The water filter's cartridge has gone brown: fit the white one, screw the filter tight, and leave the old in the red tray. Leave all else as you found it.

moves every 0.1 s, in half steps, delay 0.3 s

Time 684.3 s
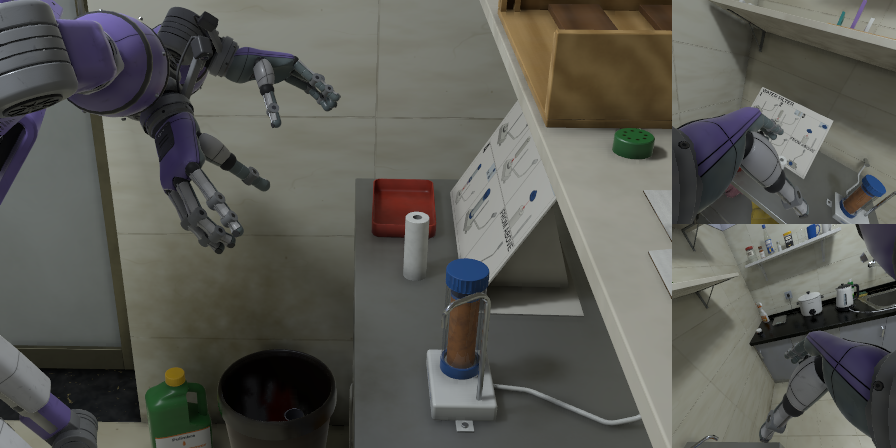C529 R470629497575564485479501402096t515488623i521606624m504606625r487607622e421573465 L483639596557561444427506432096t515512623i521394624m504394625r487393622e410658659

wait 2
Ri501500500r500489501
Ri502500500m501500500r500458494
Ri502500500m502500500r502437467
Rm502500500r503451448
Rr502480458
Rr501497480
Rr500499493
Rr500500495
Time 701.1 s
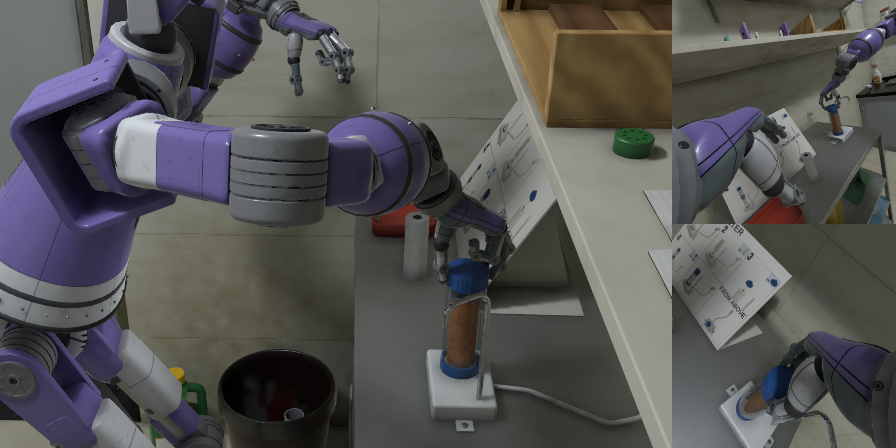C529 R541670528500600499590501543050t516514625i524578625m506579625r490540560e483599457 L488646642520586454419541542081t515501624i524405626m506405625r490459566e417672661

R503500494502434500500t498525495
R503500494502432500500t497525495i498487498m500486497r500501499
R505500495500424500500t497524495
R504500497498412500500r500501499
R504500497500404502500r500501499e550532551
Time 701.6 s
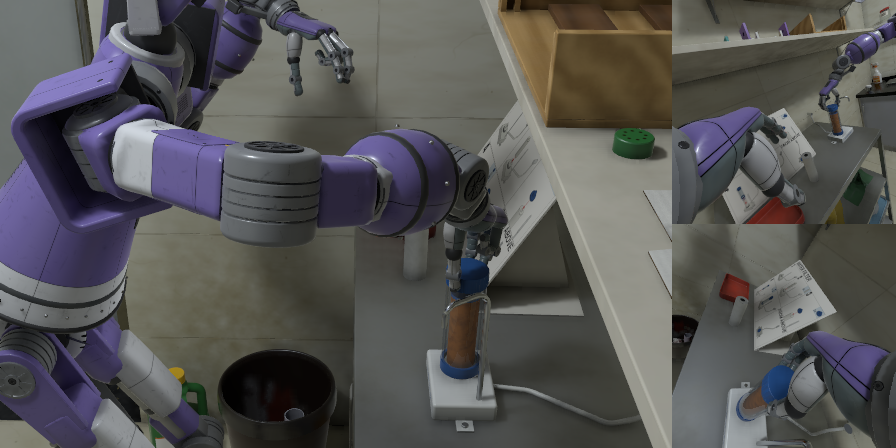C529 R541670528500600500547500588050t516513625i525578625m506579625r490541557e481602454 L488645642520586454419541542081t515501624i524405626m506405625r490459566e417672661

R504500497500400502500
R504500499500396500500e560516580
R504500499500400500500
R504500501498400500500e550502593
R504500501498398500500
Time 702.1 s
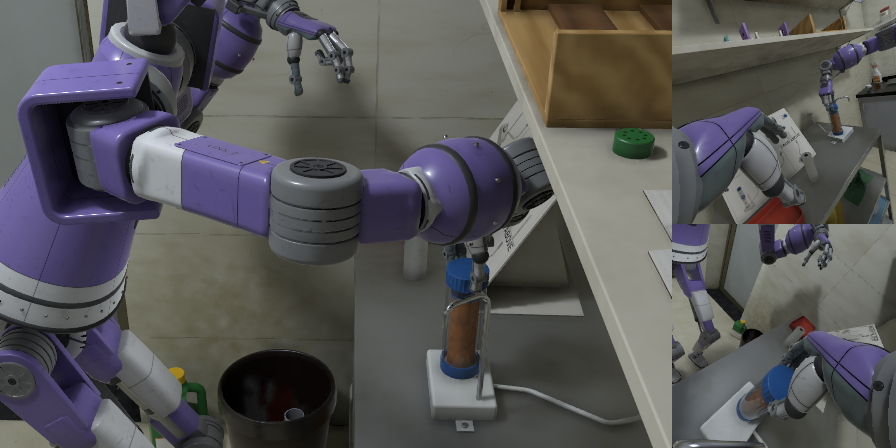C529 R541670528500600500463500593051t515513624i525578625m506580626r490543555e492612464 L488645642520587454419541542081t515501624i524405626m506405625r490459566e418672661

R504500503498398500500
R504500503498398500500e527494584
R502500502498424500500
R501500504498464500500t499525495m500485496
hold
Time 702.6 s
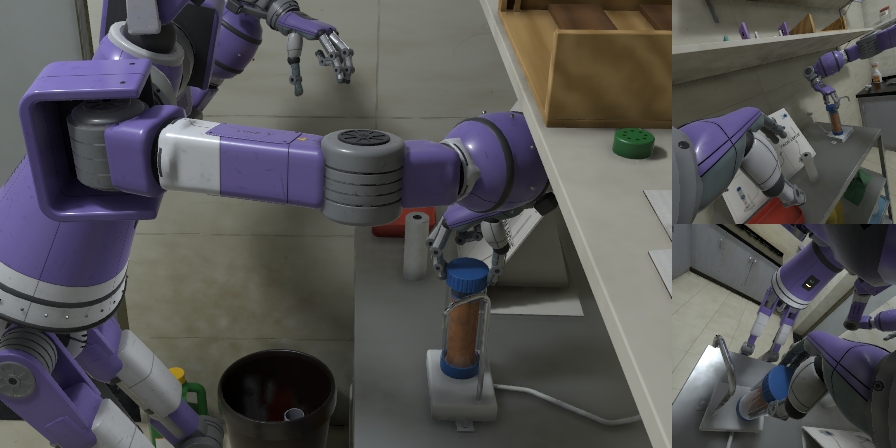C529 R541670527500600501403500525051t515513624i525578625m506580626r490543555e504614487 L488645641520587454419541542081t515501624i524405626m506405625r490459566e417672661

hold
hold
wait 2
R501500504500502500500t500518498i498490499m500490498
R501500504500504500500t500505500i499497500m500497500
R501500504500504500500t500499500i500501500m500501500
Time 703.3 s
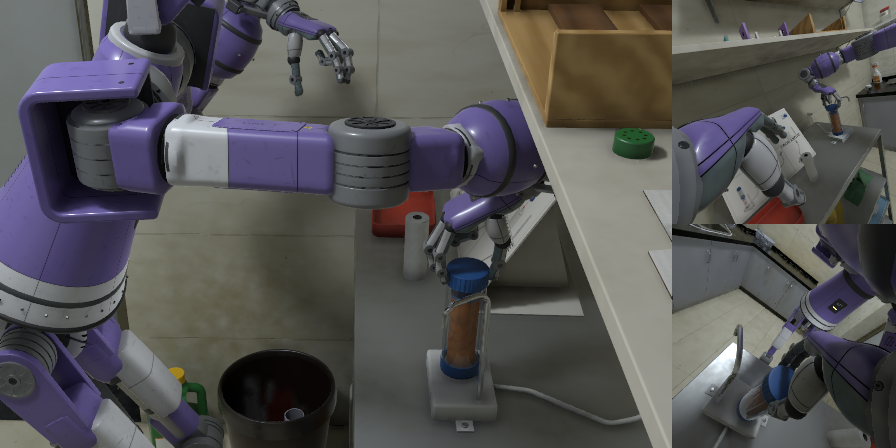C529 R541670527500600500400500500051t514513624i525578625m506579625r490543555e506613494 L488645641520587454419541542081t515501624i524405626m506405625r490459566e417672661

R501500504500512500500t500499500i500501500m500501500
R500500502500546498500t500498500i500502500m500501500
R500500500500584498500t500498500i500502500m500502500e482500437
R500500498502602500500t500495500i499506500m500506500r500499502
R500500498502604500500t500494500i499508500m500507500r500499505e465498411
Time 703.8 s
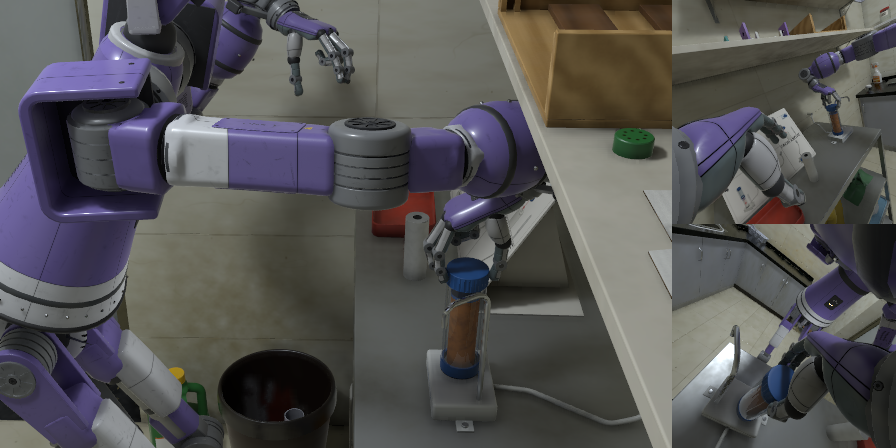C529 R541670528500600499400500509055t515511625i525581626m507582626r490543555e506613494 L488645642520586454419541542081t515501624i524405626m506405625r490459566e417672661

R500500500502606500500t500496500m500504500r500499505
R498498500502604500500i500502500r500499505e447490408
R498498500502604500500r500499505
R498500500502604500500i500499500r500499505
R500500500502602500500t500501500e444472438
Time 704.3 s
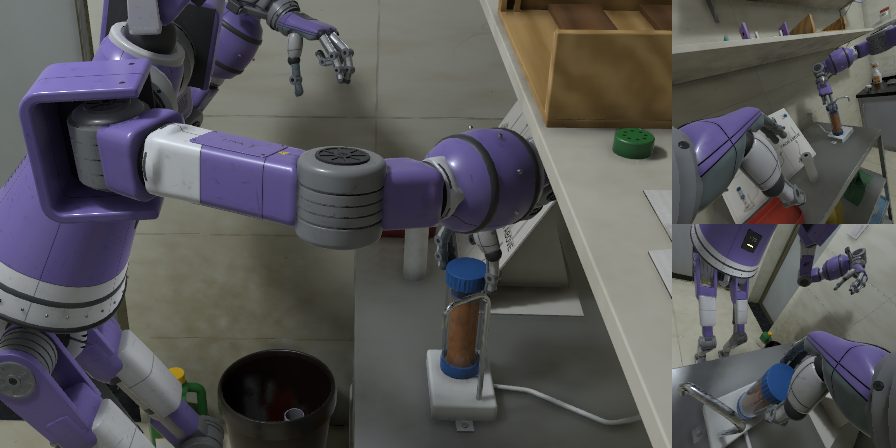C529 R542670528500600499448501586069t515505625i524589626m507588626r490542560e498613473 L488646642520586454419541542081t515501624i524405626m506405625r490459566e417672661

R500498500502600498500e451452455
R498498500502586498500
R498500502502574500500e479448491 Le500502500
R498500502500566500500e490466499
R498500502500566500500e495502493
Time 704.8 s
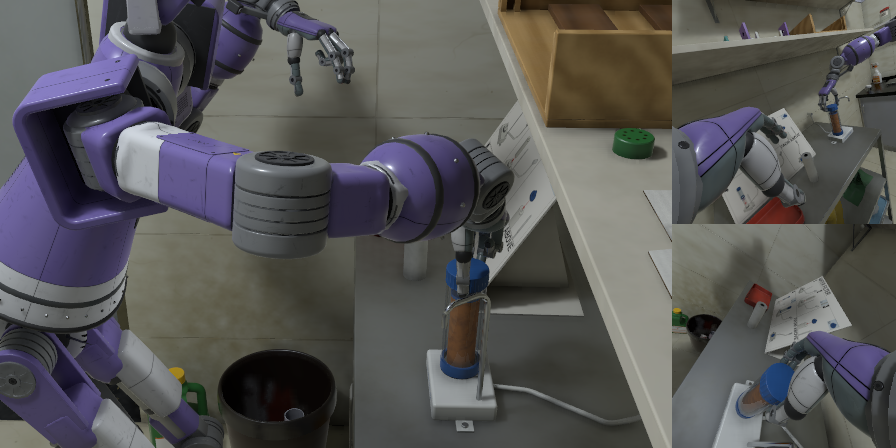C529 R542670527500600499539501592068t515506625i524588626m507588626r490541566e484606456 L488646641520586454419541542081t515501624i524405626m506405625r490459566e417672661

R500500500500570500500e499526494 Le500498502
R502500498500574500500e510532501 Le500498502
R504498501500584498500
R502500500500596498500
R500500502500602498500e553496559
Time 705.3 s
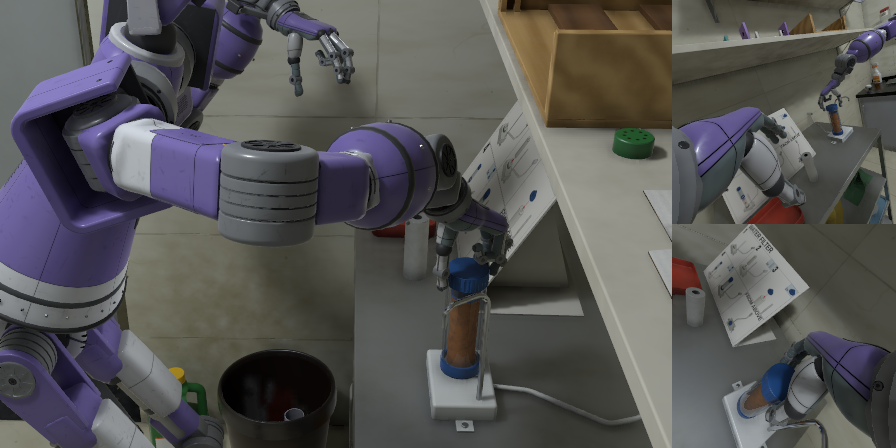C529 R541670527499600499586501550068t515506625i524588626m507588626r490541566e481602454 L488645641520587454419541542081t515501624i524405626m506405625r490459566e417672661

R500500502498604500500
R502500500498604500500e560494584
R500500500498606500500e555486592
R500500500498604502500
R498500500498606502500e539494588
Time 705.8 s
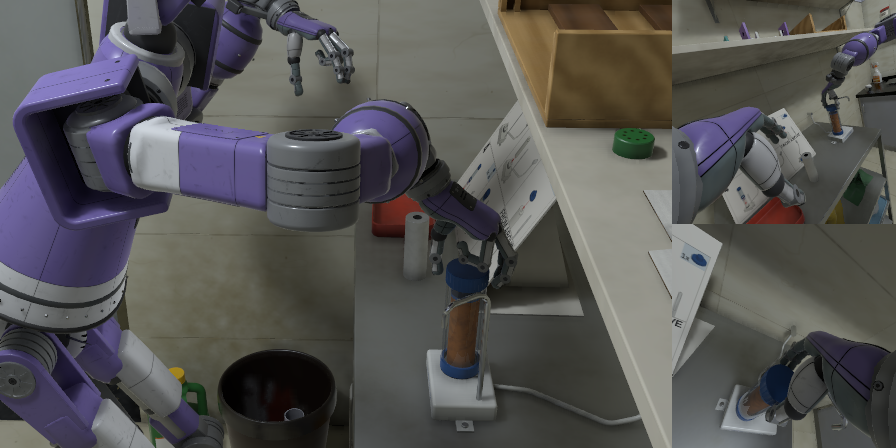C529 R541670528500600501593500463068t515506625i524588626m507588626r490541566e491604465 L488645642520587454419541542081t515501624i524405626m506405625r490459566e417672661

R498502502500604502500e529472588
R500500502498602502500e520468581
R500498500498568502500e511482554
R500498500500528500500
hold
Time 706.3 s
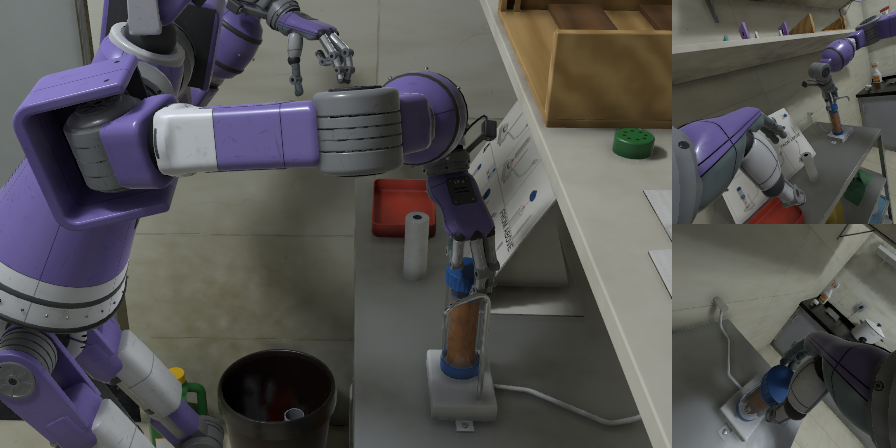C529 R542670528500600501521500402068t515506625i524588626m507588626r490541566e502600487 L488646641520587454419541542081t515501624i524405626m506405625r490459566e417672661

R498502500
hold
hold
hold
R500500500500498500500m500498500
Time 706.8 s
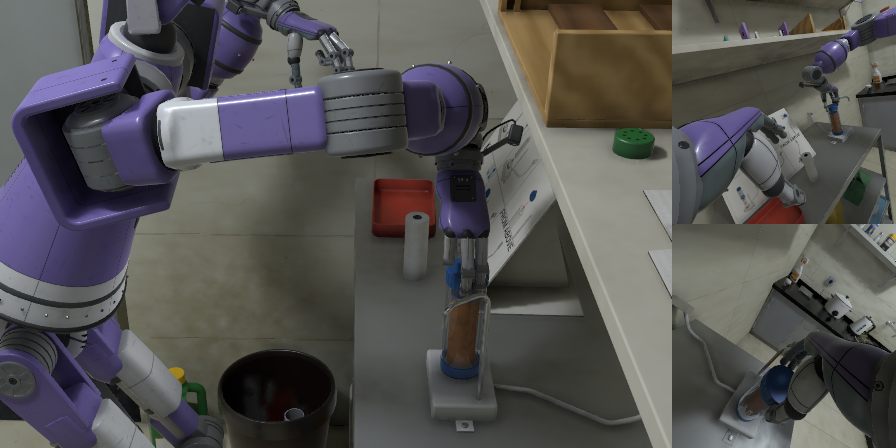C529 R541670528500600500500500400068t515506625i524588626m507588626r490541566e504598494 L488645641520587454419541542081t515501624i524405626m506405625r490459566e417672661

R500500500500496500500t500506500i500494500m500493500
R500500500500496500500t500511500i500489500m500489500
R500500500500494500500m500495500
R500500500500492500500t500498500i500496500m500495500
R500500500500486500500t500504500m500496499
R502500500500452500500t501517498i499492499m500491498r500500498
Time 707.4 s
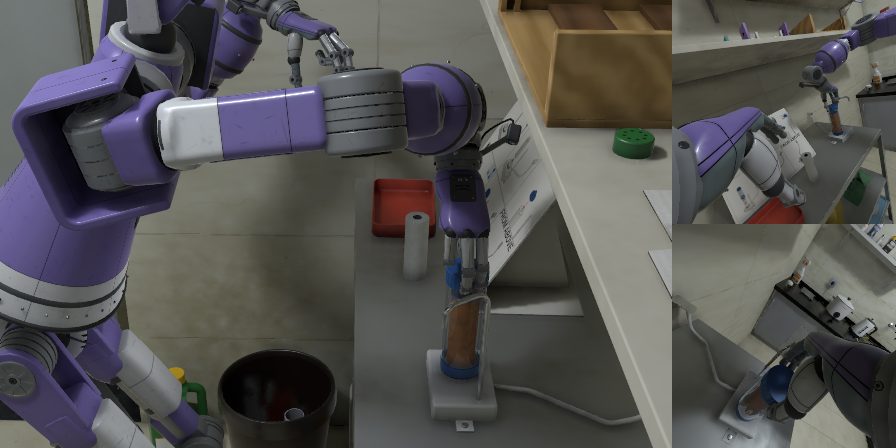C529 R541670528500600500502500400056t515511625i524582626m507582626r490541566e504598494 L488645642520586454419541542081t515501624i524405626m506405625r490459566e417672661

R502500500500416500500t502530494i498487498m499487496r500500497e482478455
R500498500500400500500t502531493i498486497m500485495r500500497
R500498498500398500500i499485497m500484495r500500497e467484429
R500498498500400500500t501527495i499486498m500485497r500500497
R500498498500398500500t500524495i499488498m500487497r500500497e454494419
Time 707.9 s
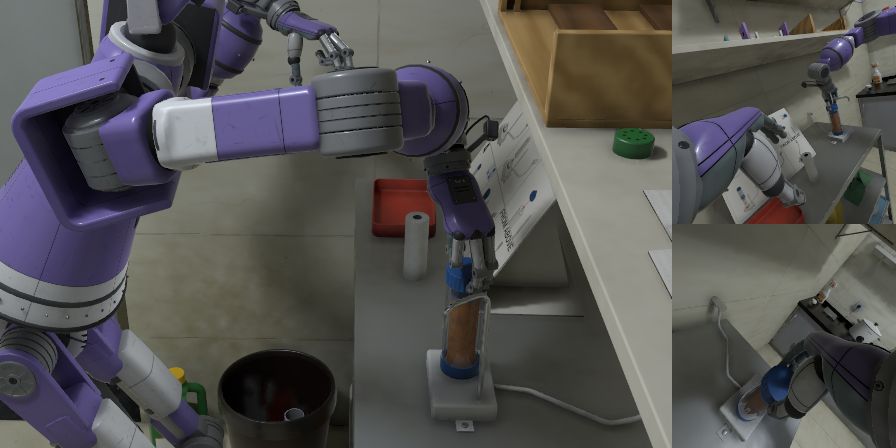C529 R541670528500600500538500407051t515513625i524579626m506579626r490541564e502595488 L488646642520586454419541542081t515501624i524405626m506405625r490459566e417672661

R500498500500398500500t500521497i499490499m500489498r500500497
R500498500500398500500t499518497i499491499m500490498r500501497e446508420
R500498498502400500500t499516498i499492499m500491498e447522426
R498500498502404500500t499514498i499493499m500492498r500501498
R498500498502416500500r500501498
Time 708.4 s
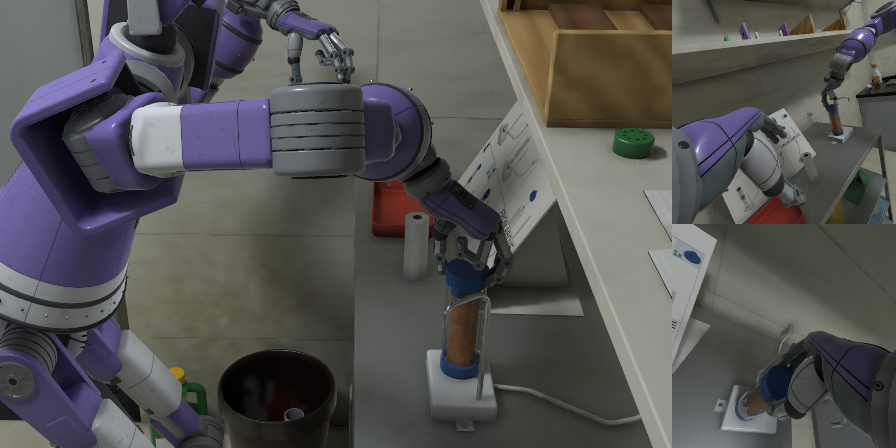C529 R541670528500600499598500478051t515513624i524578625m506578626r490541559e491593468 L488645642520586454419541542081t515501624i524405626m506405625r490459566e417672661

R500500498502428502500t499515498i499491499m501490498
R500500498502434502500t499517498i499490499m501489498r500501499e490512487
R501500496500434500500t499519497i499489498m500488497
R501498496500434500500
R500498498502436502500t500518497
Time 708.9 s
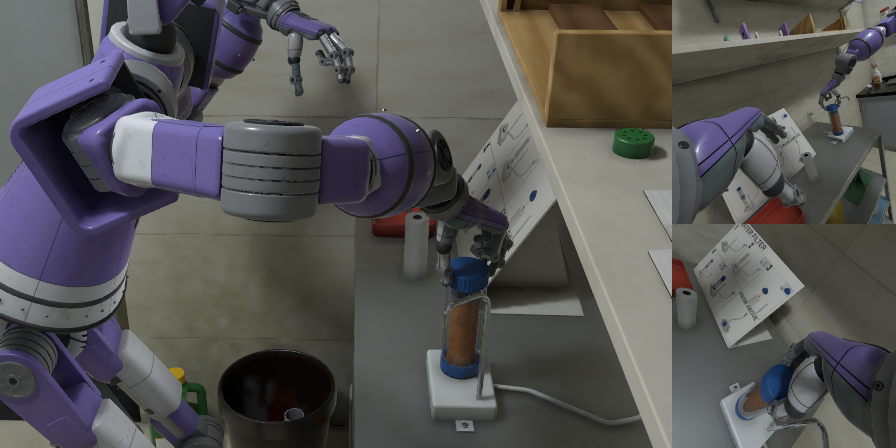C529 R541670528500600499582501557051t515513624i524579625m506579626r490542556e481597456 L488645642520586454419541542081t515501624i524405626m506405625r490459566e417672661

R500500498502426502500i498490499
R501498496500414502500
R501498496500404502500e548534547
R502498498500398502500
R502498498500396502500e560516579
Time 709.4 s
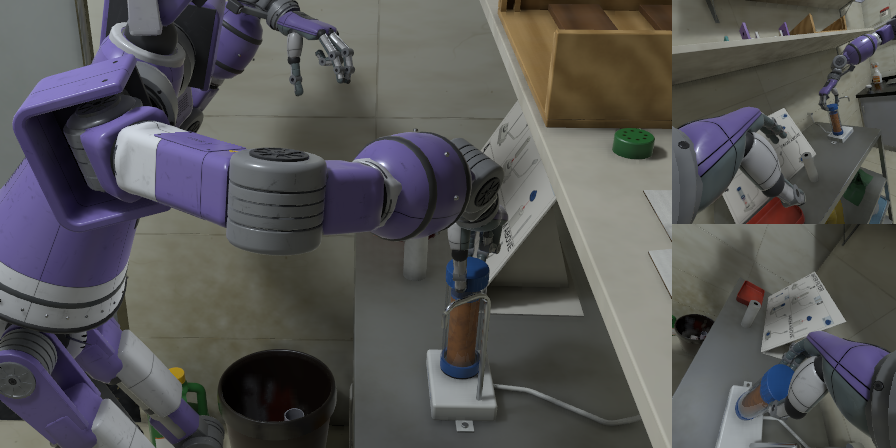C529 R541670528501600499531500595051t515513624i524579625m506579626r490543555e483606455 L488645642520586454419541542081t515501624i524405626m506405625r490459566e417672662

R500498498500396502500
R500498498498398502500t499518497i499488498
R500498498498398502500e544500595
R500498500498398502500
R502498500498396502500
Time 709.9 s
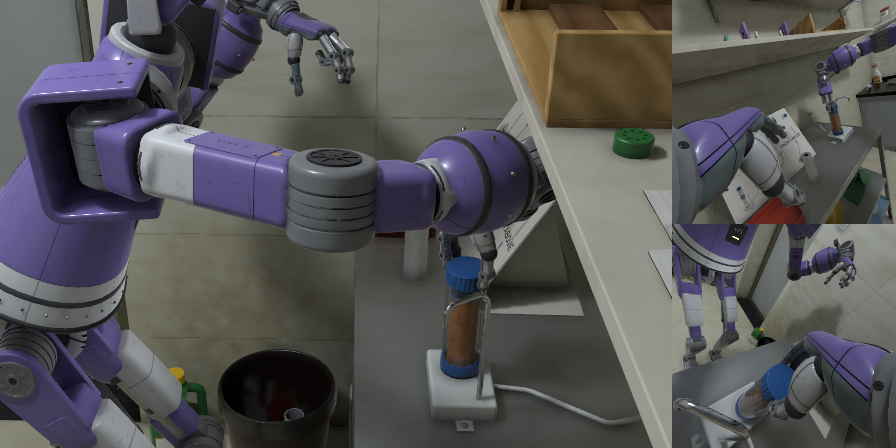C529 R541670528501600501441500581051t515514624i524580625m506580626r490543555e497613472 L488646642520587454419541542081t515501624i524405626m506405625r490459566e417672661

R500498500498420502500e516492561
R500498500498462500500
R500498500498490500500
hold
hold
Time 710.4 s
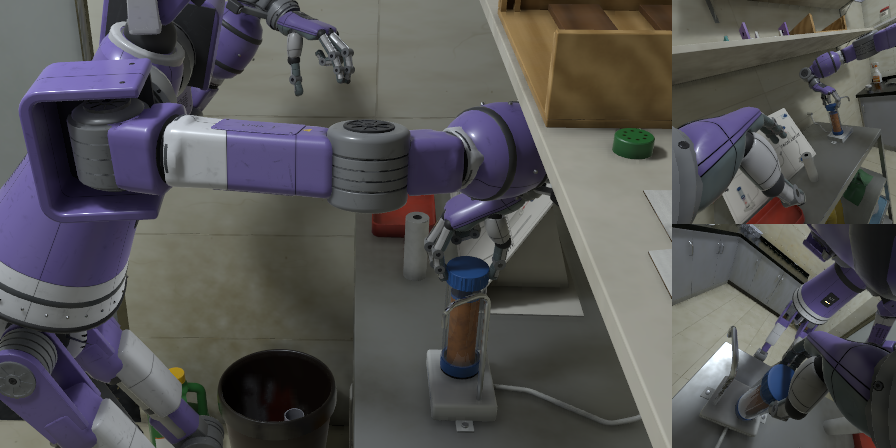C529 R541670528500600501400500504051t514513624i524579625m506579625r490543555e506613493 L488646642520587454419541542081t515501624i524405626m506405625r490459566e417672661

R500498500500504500500t501514498i499492499m501491498
Rt500505500i500497500m500497500
R500498500500504500500t500499500i500501500m500501500
R500498500500512500500t500499500i500501500
R502500500500546500500t501499500i500502500m500502500
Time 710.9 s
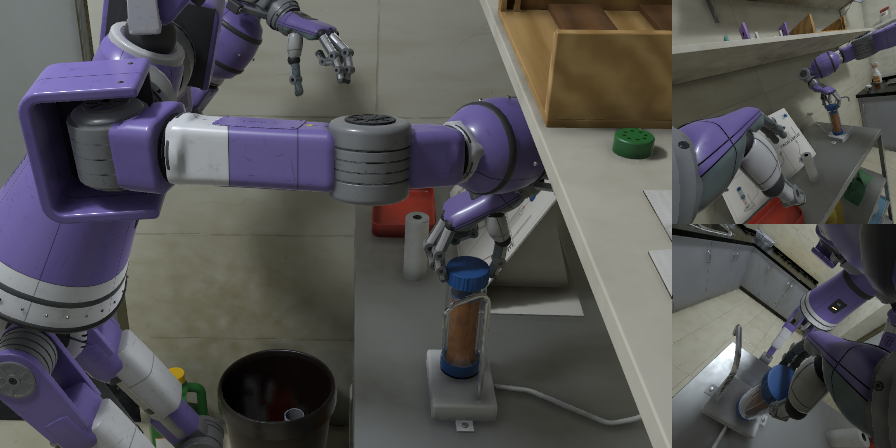C529 R541670528500600500400500501051t514513624i524579625m506579626r490543555e506612494 L488645642520586454419541542081t515501624i524405626m506405625r490459566e417672661

R500500500500582500500t501498500i500502500m500502500
R500500498500600500500t501495500i499505500m500505500r500499502e472500420
R500500498500604500500t501494500i499507500m500506500r500499505
R500500500502606500500t501496500i499505500r500498507e454492405
R498500500502604500500i500502500r500498506
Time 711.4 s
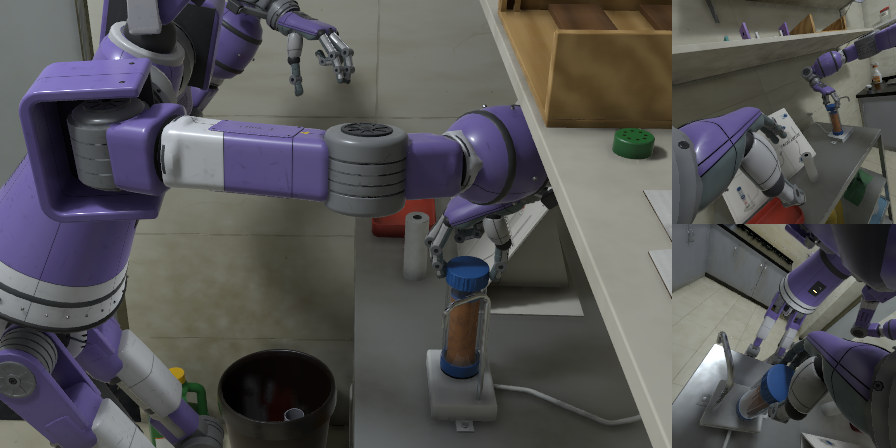C529 R541669528500600500406500534056t514511624i525582625m506582626r490543555e504613488 L488646642520586454419541542081t515501624i524405626m506405625r490459566e417672661

R500498498502604500500r500499505
R500500500502606498500e441480424
R500500500500602498500r500500502
R498498500502600498500e451456455
R498498502502586498500e467444477
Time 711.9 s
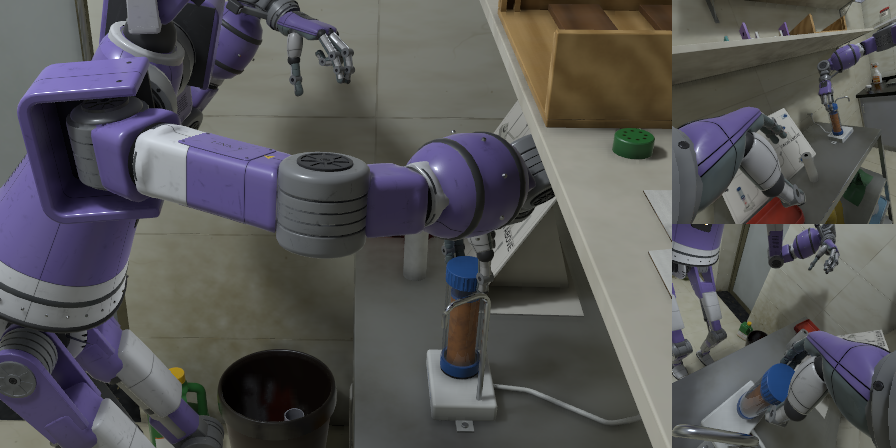C529 R542669527500600499475501597068t515505624i524588625m506588626r490540564e492611464 L488646642520586454419541542081t515501624i524405626m506405625r490459566e417672661

R498500502502570498500
R500500502500564500500
R498500502500562500500e494482499
R498500502500564500500e501514496
R500500500502566500500e507534493
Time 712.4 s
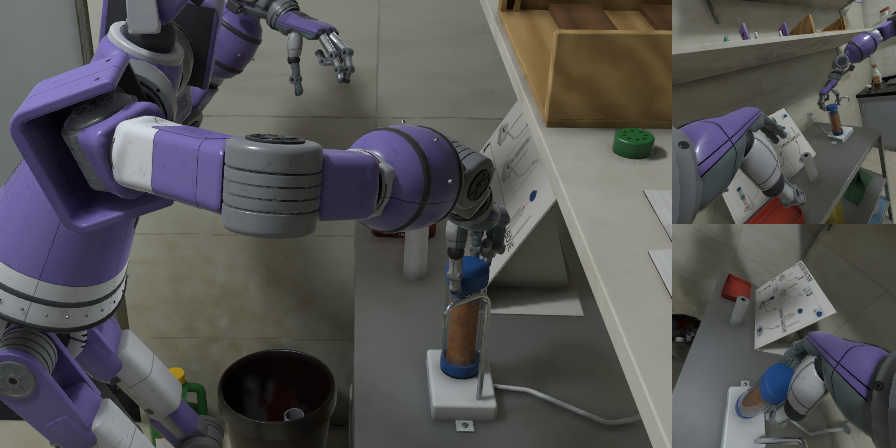C529 R542669527500600499556501583068t515505624i524588625m506588626r490540566e481599455 L488645642520586454419541542081t515501624i524405626m506405625r490459566e417672661

R502498498500576498500e517532506 Le502502500
R502498498500592498500
R502498502500600498500
R502500502500602500500e557494570
R502502502498604500500
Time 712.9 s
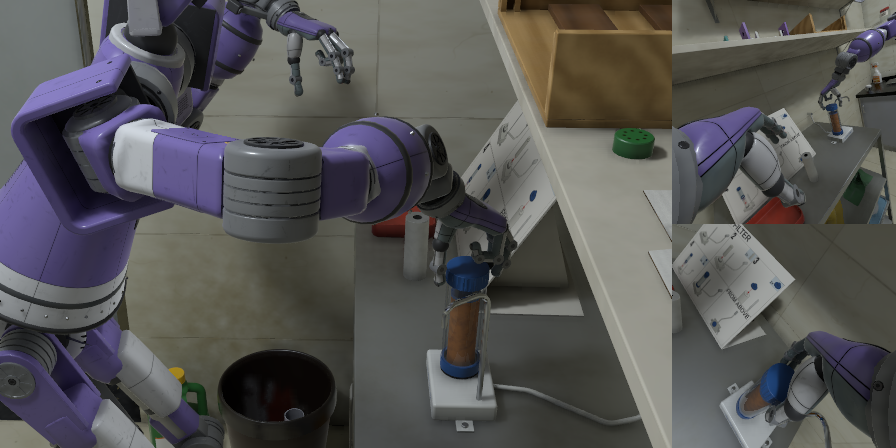C529 R541670527499600500594501534068t515505624i524588625m506588626r490540566e482602455 L488645641520587454419541542081t515501624i524405626m506405625r490459566e418672661

R500502500498604500500e555488588
R498502502498606502500e549486591
R500500500498604502500
R500500502498604502500e532492583
R498502502500604502500e523476584
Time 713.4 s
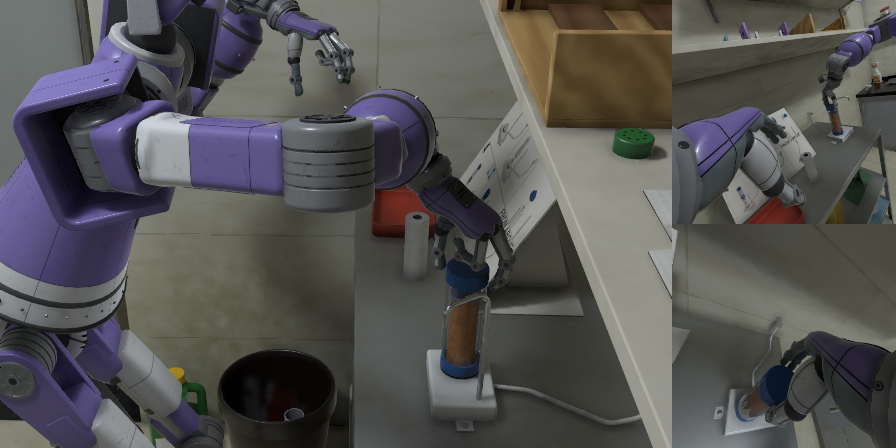C529 R542669528500600501582500442068t515505624i524588625m506588626r490540566e496601473 L488646641520587454419541542081t515501624i524405626m506405625r490459566e418672661

R500498502500582500500e512474562
R500498500500540500500
hold
R498502500500500502500
hold
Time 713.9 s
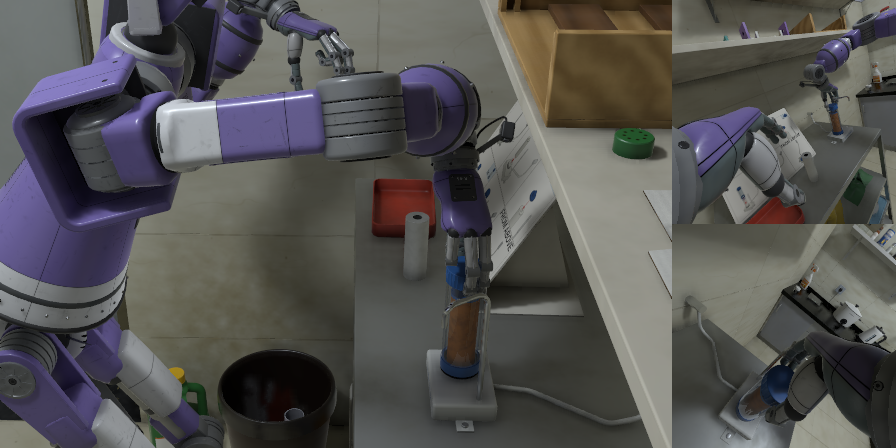C529 R541670528500600500505500400068t515505624i524588625m506588626r490540566e504598493 L488646642520587454419541542081t515501624i524405626m506405625r490459566e418672661

hold
hold
R500500498500498500500t500507500i500494500m500494499
R500500498500496500500t500512500i500489500m500489499
R500500500500496500500t500505500i500498500m500498499
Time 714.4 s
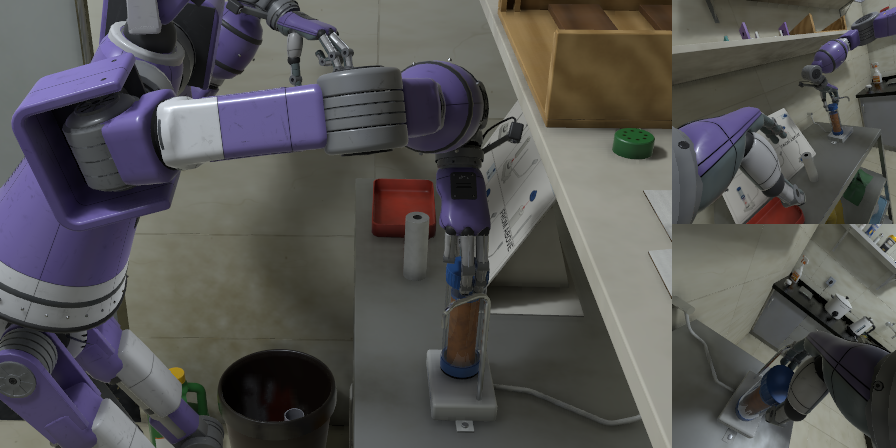C529 R541669528500600500500500400068t515505624i524588625m506588626r490540566e504597494 L488646642520586454419541542081t515501624i524405626m506405625r490459566e418672661

R500500500500496500500t501513499i499495500m500496499r500500498
R500500500500494500500t501523496i499491499m500492498r500500497
R500500498500484500500t502530494i499487498m500488497r500500497
R500500498500452500500m500489498r500500497
R501500496500418500500t502531493i499484498m500486497r500500497e482476455
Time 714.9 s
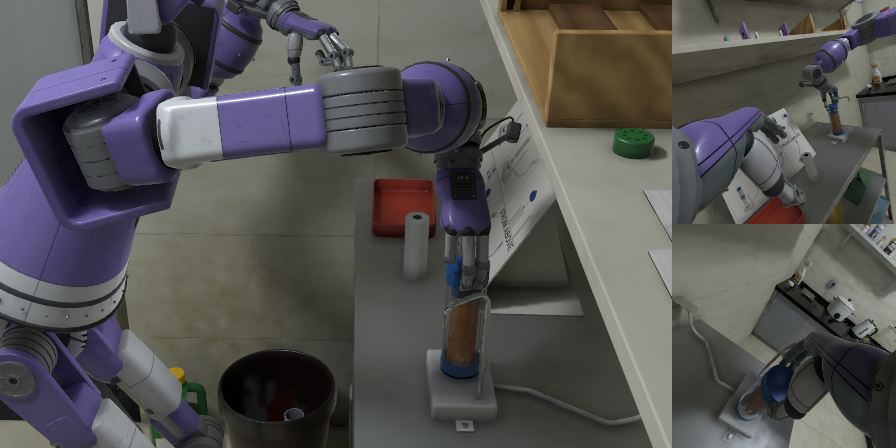C529 R541669528500600500503500400054t515512624i524581625m506582625r490540565e504597494 L488645642520586454419541542081t515501624i524405626m506405625r490459566e418672661

R501500496500398500500t502530494i499485498m500486498r500500497
R500500498500398500500t501528494i499486498m500488498r500500497
R500500498500394500500t501526495i499489498m500490498r500501497e460488422
R500500498500394498500t501523496i499490499m500491498
R500500498500396498500t500521496i499491499m500492498e448504417
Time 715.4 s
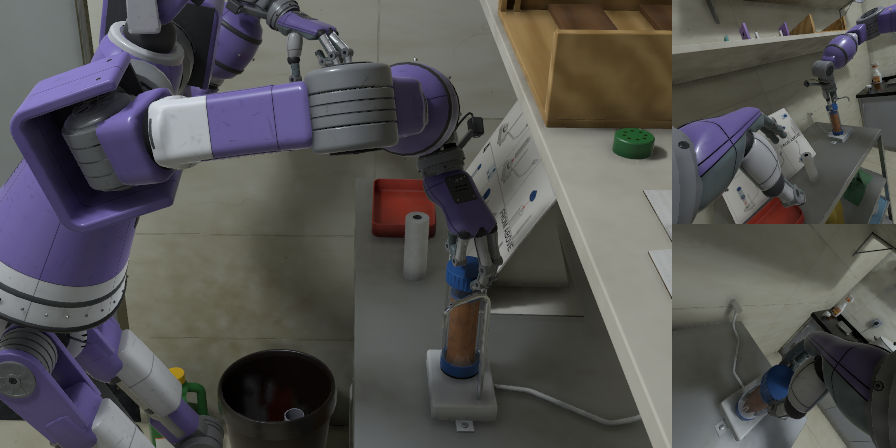C529 R541669528499600500554500416051t516514624i524579625m506579624r490540560e500594485 L488645642520586454419541542081t515501624i524405626m506405625r490459566e418672661

R500500498500396500500t500520497i499492499m500493499r500501499
R500500498500400500500t500519497e449528427
R500500498502404500500t500520497i499491499m500492499r500501499
R500500498502414500500i499490499r499501499
R500500498502426500500
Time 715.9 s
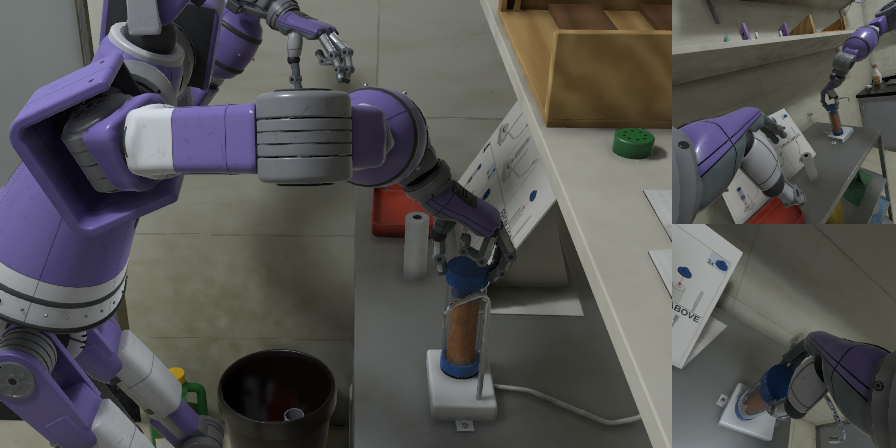C529 R541669528500600499600500497051t516514624i524580625m506580625r490542557e488593464 L488645642520586454419541542081t515501624i524405626m506405625r490459566e418672661

R500500498500430500500
R502500498500434500500e500540486
R502500498502432500500t500520497m500490498e506570489
R500500498502428500500e511576495
R502500498500420500500
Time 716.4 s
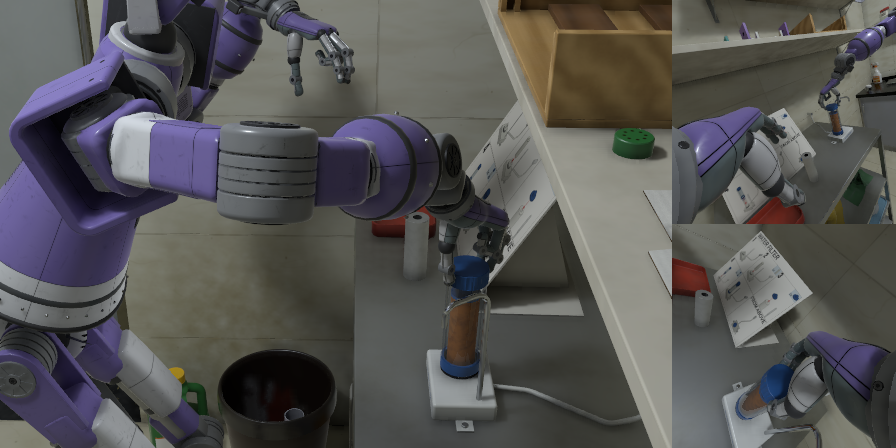C529 R541669528500600499574501567051t516514624i524580625m506580625r489543556e481597455 L488646642520586454419541542081t515501624i524405626m506405625r490459566e418672661

R500502498500406502500
R500500500500398502500
R500500500502396502500
R500500500502394500500
R500500500500396500500e555506588
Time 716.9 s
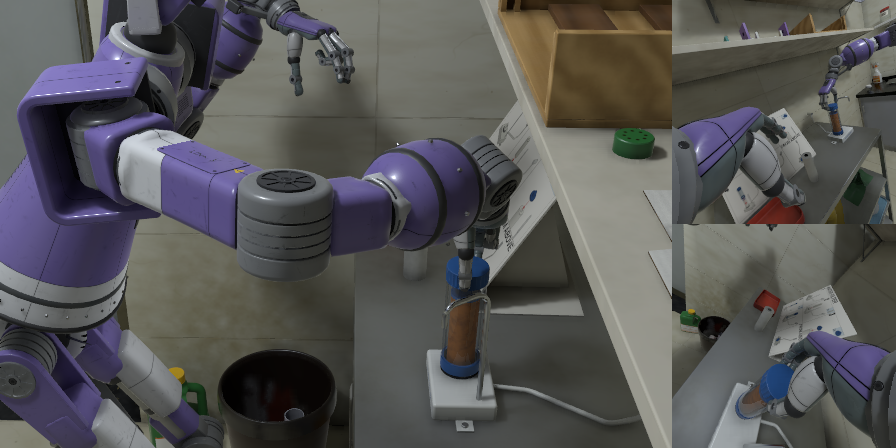C529 R541669528500600499511501599051t516515624i524581625m506581625r489543556e486612457 L488645642520587454419541542081t515501624i524405626m506405625r490459566e418672661

R500502500498398500500e552490596
R500500500498396500500
R498500500498396500500
R498500500498398500500e526482578
R500500500498428500500
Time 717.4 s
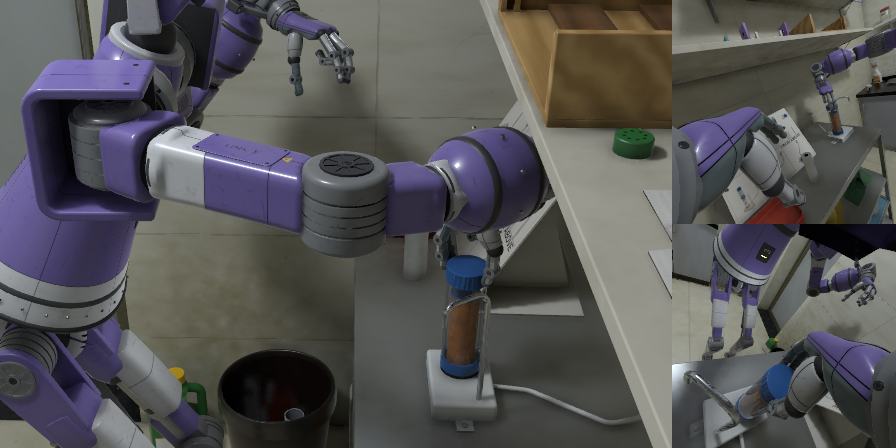C529 R542669528500600501424500565051t515515624i524580625m506581625r489543556e500616478 L488645642520587454419541542081t515501624i524405626m506405625r490459566e418672661

R500500500498470500500t501521496i499489499
R498500498498494500500e503492506
hold
hold
Rt501520497i499491499m500491498
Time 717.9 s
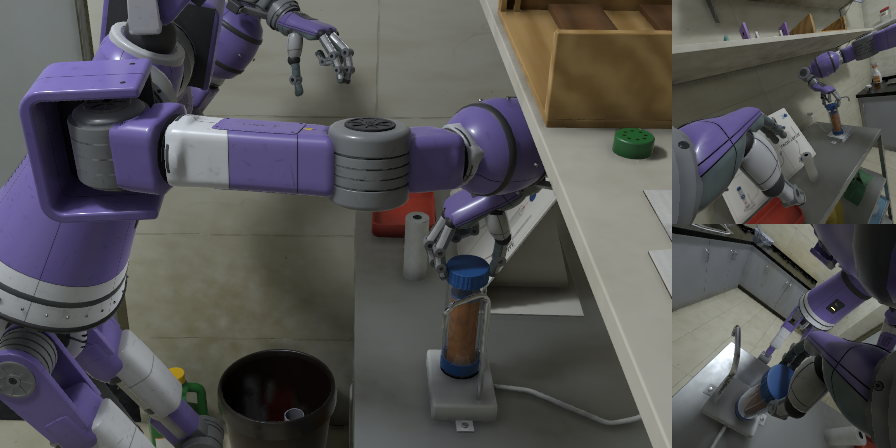C529 R542669528500600501400500500051t515514625i524580625m506580625r489543556e506613494 L488646642520586454419541542081t515501624i524405626m506405625r490459566e418672661

R500500498500504500500t500509499i499496499m500496499
Rt500499500i500501500m500501500
R500500500500512500500i500501500
R500500500500546500500t501499500i500502500m500501500
R500502500500582500500t501498500i500502500m500502500e482502441
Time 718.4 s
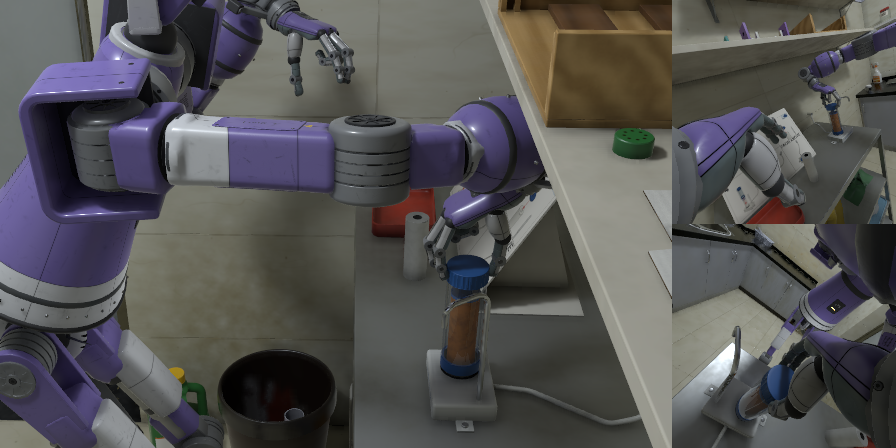C529 R541669528500600500400500501052t514514624i524580626m506580625r489543556e506612494 L488645642520586454419541542081t515501624i524405626m506405625r490459566e418672661

R500502498500600500500t501496500i500504500m500504500
R500498498500604500500t501494500i500506500m500507500r500498504
R500498500502606500500m500505500r500499505e452496403
R500498500502604498500m500502500r501499505
R498500500502604498500r501499506e439484411
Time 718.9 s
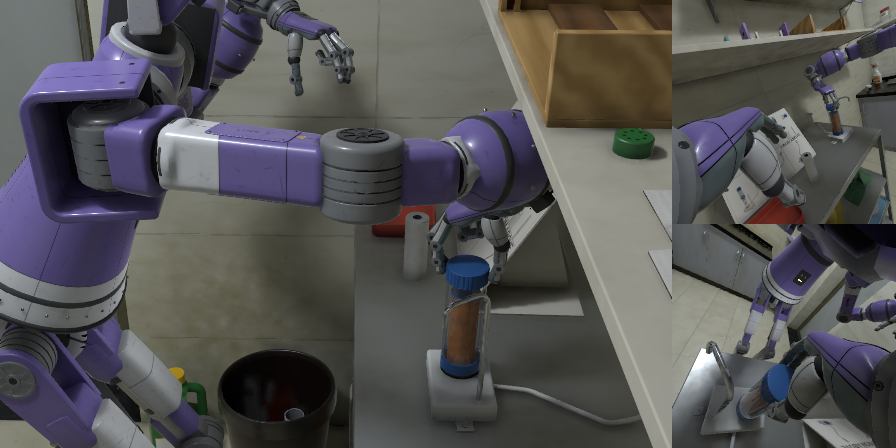C529 R542669528500600499414500551059t514510624i524583626m506584625r489543556e503613484 L488645642520586454419541542081t515501624i524405626m506405625r490459566e418672661

R500500500502606498500
R500498500502602500500r500499504
R500498500502600500500e453456458
R500498502502588498500
R498498502502576498500
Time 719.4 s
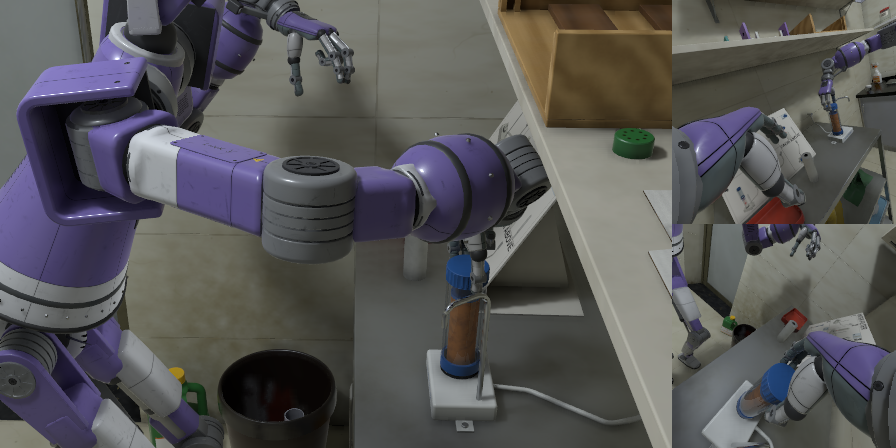C529 R542669527500600499494501600068t515505624i524588625m506588625r490540564e489610460 L488645641520586454419541542081t515501624i524405626m506405625r490459566e418672661

R498500502500568498500e487472494
R498500500500568500500e495498493
R500500500500570500500e501524494 Le502500500
R502498500500572498500e510530503 Le500500500
R502498500500584498500
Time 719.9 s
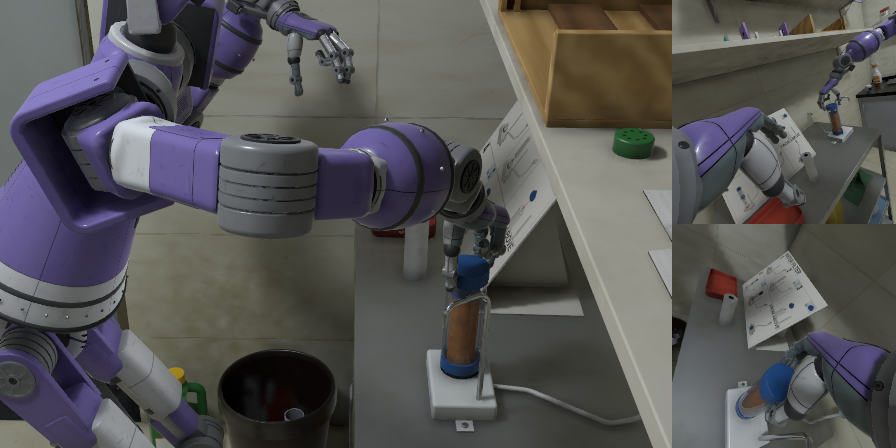C529 R541669527500600499566501575068t515505624i524588625m506588625r490540566e481600454 L488646642520586454419541542081t515501624i524405626m506405625r490459566e418672661

R502500502500598498500
R502500502500602498500e554492562
R502500502500606500500
R500500500498604502500e558488582
R498502500498604502500e553490588
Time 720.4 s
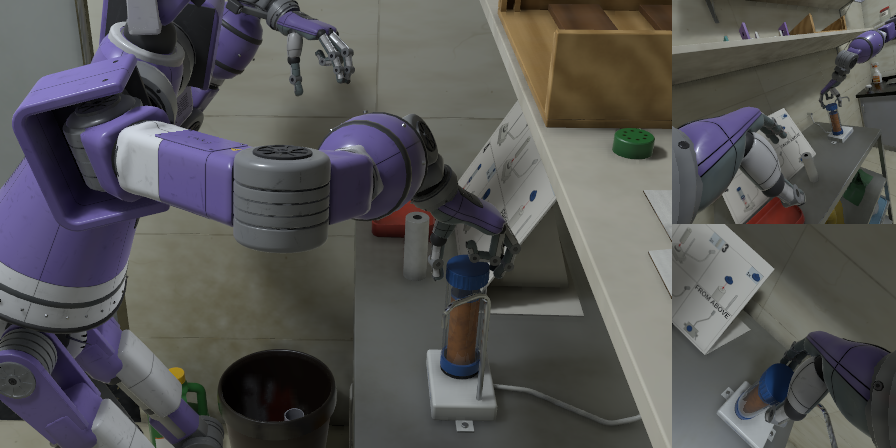C529 R541669527500600500600500509068t515505624i524588625m506588625r490540566e485604458 L488645641520587454419541542081t515501624i524405626m506405625r490459566e418672661

R500498502498604500500
R500500502498604502500e539488590
R498502502497606504500e528468590
R498500502498600502500e519458587
R500498502500566500500
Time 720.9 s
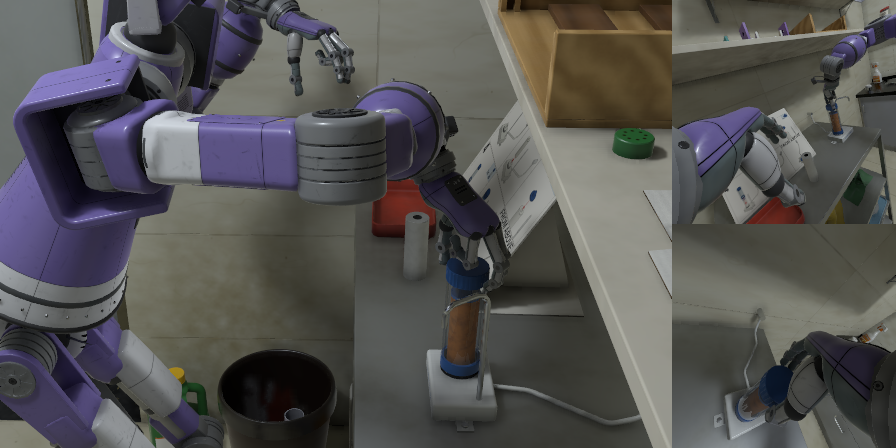C529 R542669527501600501564500423068t515505624i524588625m506588625r490540566e499603478 L488645642520587454419541542081t515501624i524405626m506405625r490459566e418672661

R500498500500524500500e503492521
hold
R500500500
hold
hold
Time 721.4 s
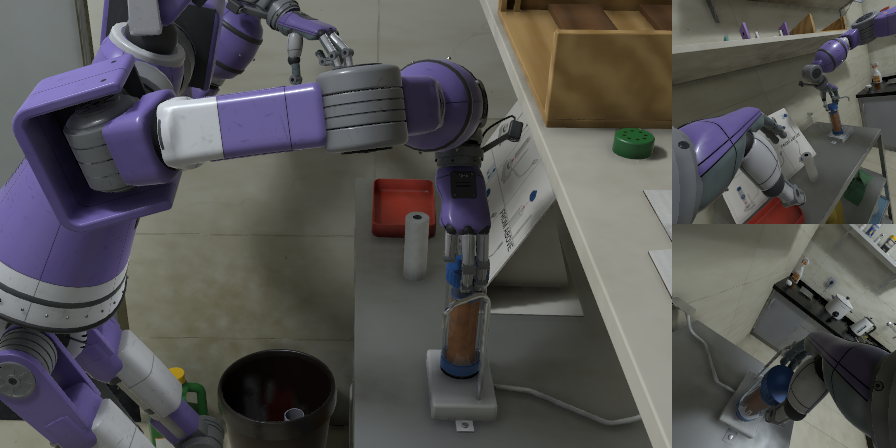C529 R541669528500600500500500400068t515505624i524588625m506588625r490540566e504597494 L488645642520587454419541542081t515501624i524405626m506405625r490459566e418672661

R500498500500498500500t500502500i500498500m500498500
R500500500500496500500t500508500i500493500m500492500
R500500500500494500500t500502500i500498500m500496500
R500500500500494500500t500509500i500496500m500496500r500500499
R500500500500494500500t500501500m500498500r500501500
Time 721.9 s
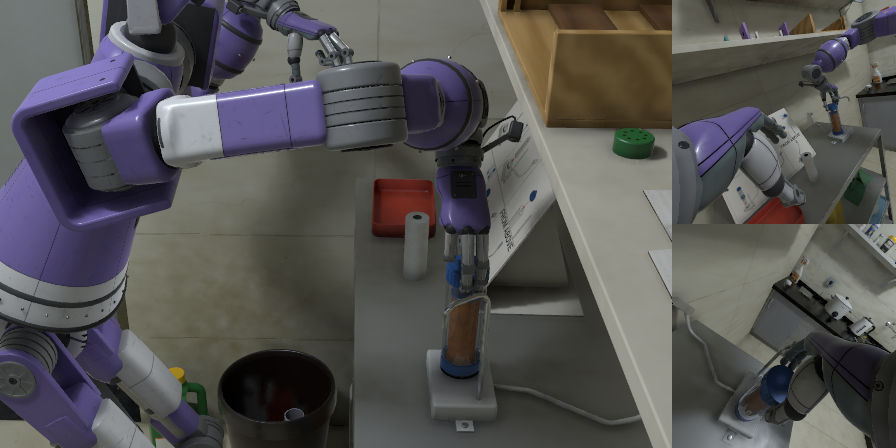C529 R541669528500600500501500400067t515506624i524588625m506588625r490540566e504596494 L488645642520586454419541542081t515501624i524405626m506405625r490459566e418672661

R500500500500486500500t500504500i500495500m500495500r500500501
R500500498500452500500t500498500i500495500m500495500r500500501
R500500498500416500500t500504500i500498500m500498500e479474457
R500500500500400500500t500517498i499494499m500494498r500500497
R498498500500398500500t501530494i499489498m500490497
